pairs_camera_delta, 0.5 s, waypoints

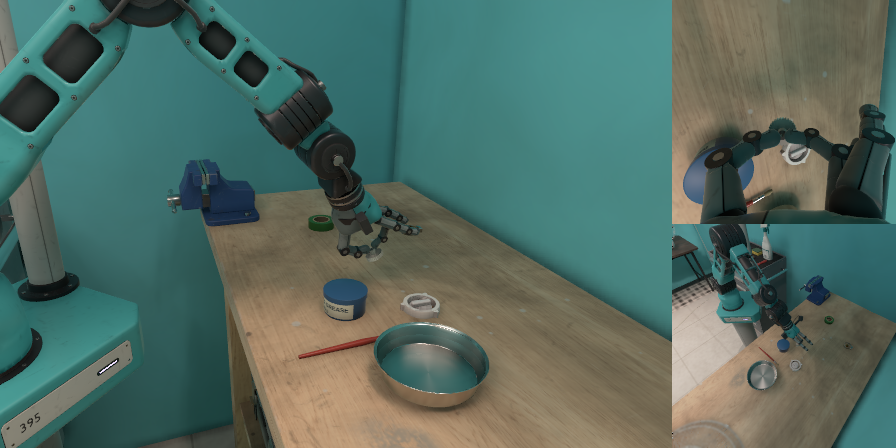R 64 44 838, 36 68 64, 86 -51 5, 3, tips 0 -11 108, 19 77 115, 0 7 110, -19 78 115. Camera 432, 3 -93 -37

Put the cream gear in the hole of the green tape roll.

position x=-63 y=-65 z=+174 rotation rx=+5.7 ry=+1.7 rz=+9.1 grip=-3 thumb thumb_x=+0 thumb_y=+3 thumb_z=-1 index index_x=+0 index_y=+0 index_z=+0 middle middle_x=+0 middle_y=-5 middle_z=-2 ring ring_x=+0 ring_y=+2 ring_z=-2
